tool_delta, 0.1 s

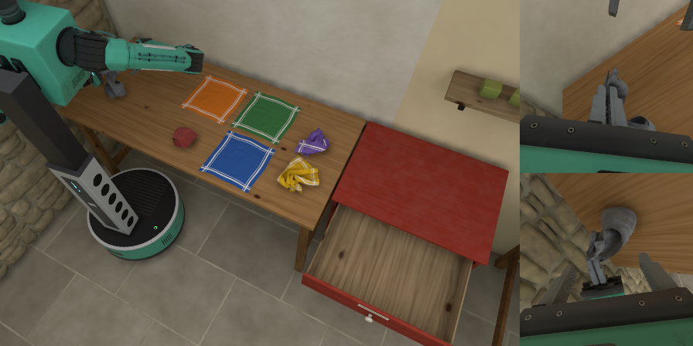R -732 1358 1499, -68 71 18, 46 60 -66, 90. L -848 1399 1515, 59 28 75, 49 62 -62, 3. Base. Camera 2385, -3 85 52, 100 4 0

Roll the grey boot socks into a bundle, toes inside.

R500500500 L500500500500500500497 B500500500
